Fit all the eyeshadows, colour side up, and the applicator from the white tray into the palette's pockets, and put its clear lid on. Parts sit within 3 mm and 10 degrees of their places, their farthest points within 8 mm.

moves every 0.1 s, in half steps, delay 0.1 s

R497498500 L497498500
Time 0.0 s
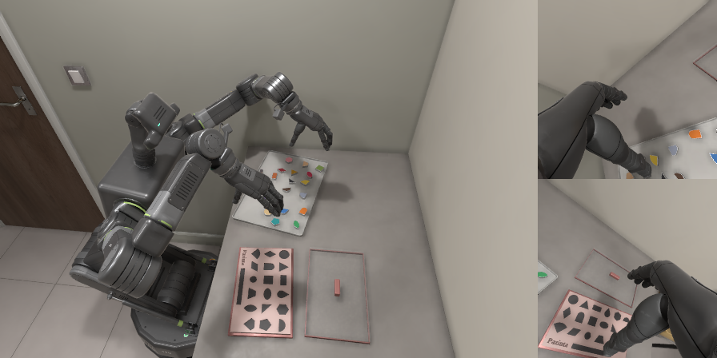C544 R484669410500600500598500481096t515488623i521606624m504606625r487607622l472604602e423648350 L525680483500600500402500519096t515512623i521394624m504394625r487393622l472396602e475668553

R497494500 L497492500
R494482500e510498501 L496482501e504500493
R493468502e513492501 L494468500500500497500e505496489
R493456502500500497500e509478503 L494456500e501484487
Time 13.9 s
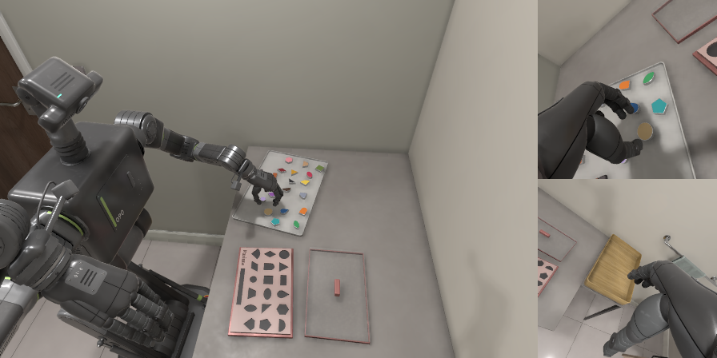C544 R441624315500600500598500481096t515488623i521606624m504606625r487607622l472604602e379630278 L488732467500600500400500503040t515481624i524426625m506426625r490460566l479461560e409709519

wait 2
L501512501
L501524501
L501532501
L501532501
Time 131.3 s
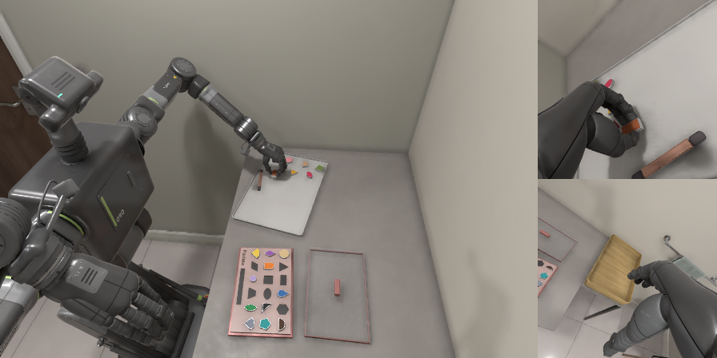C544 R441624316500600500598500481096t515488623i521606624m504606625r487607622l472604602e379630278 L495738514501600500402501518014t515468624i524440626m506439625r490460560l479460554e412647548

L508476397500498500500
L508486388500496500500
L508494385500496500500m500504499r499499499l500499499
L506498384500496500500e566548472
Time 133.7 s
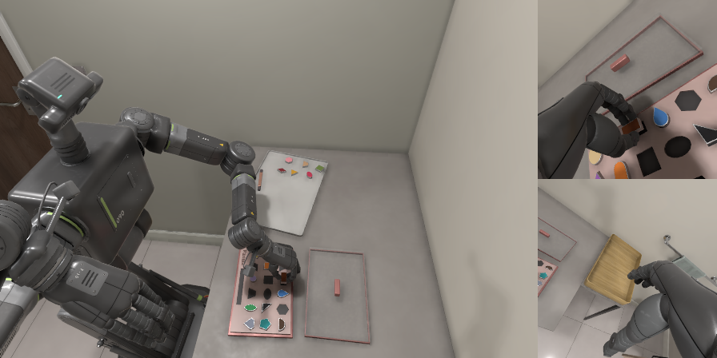C544 R441624315500600500598500481096t515488623i521606624m504606625r487607622l472604602e379630278 L501738396500600500400500505014t515469624i524440625m506439625r490458556l478458551e465688477

hold
L500498503
hold
hold
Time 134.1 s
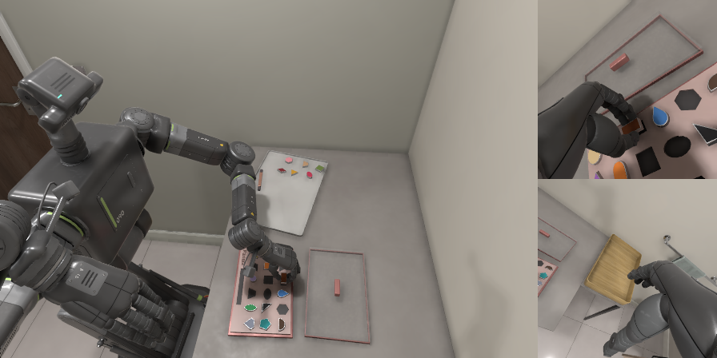C544 R441624315500600500598500481096t515488623i521606624m504606625r487607622l472604602e379630278 L501739396500600500400500505014t515469624i524440625m506439625r490458556l478458551e465688476

hold
L499498504
L497498506
hold
hold
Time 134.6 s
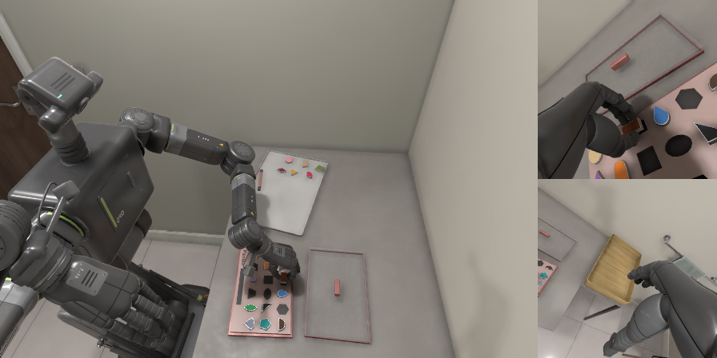C544 R441624315500600500598500481096t515488623i521606624m504606625r487607622l472604602e379630278 L501739396500600500400500505014t515469624i524440625m506439625r490458556l478458551e465688477

hold
L500502500
L499506499500498500500
L497508500
L499508501t500494499i500503499
Lt500498500i500501500m500501500
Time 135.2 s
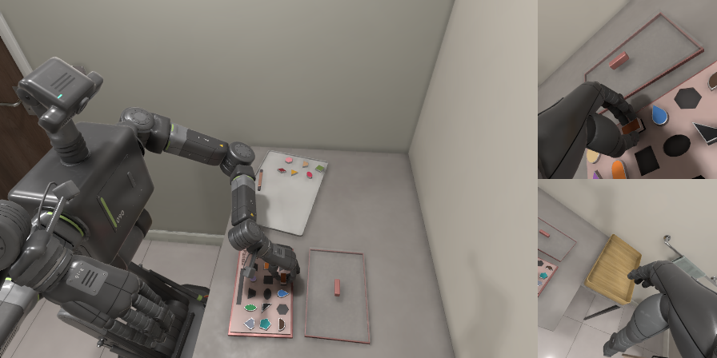C544 R441624315500600500598500481096t515488623i521606624m504606625r487607622l472604602e379630278 L501740396500600500400500504014t515469624i524440625m506439625r490458556l478458551e465689476

Lt500501500i500499500m500499500
Lt500501500m500498500
Lt500502500i500498500m500498500
Lt500502500i500497500m500497500
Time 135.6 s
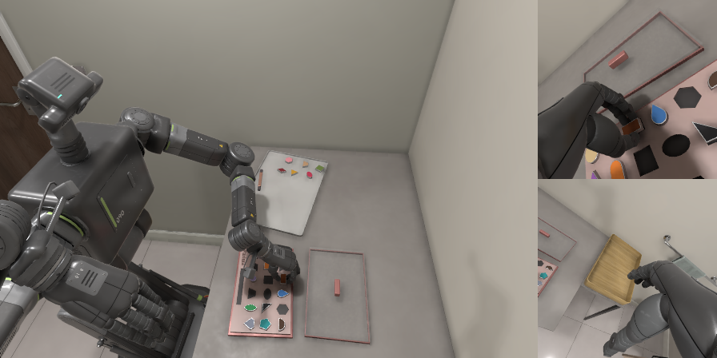C544 R441624315500600500598500481096t515488623i521606624m504606625r487607622l472604602e379630278 L501741396500600500400500504016t515470624i524439626m506438626r490458556l478458551e464689476

Lm500498500
Lt500502500
Lt501502500
hold
hold
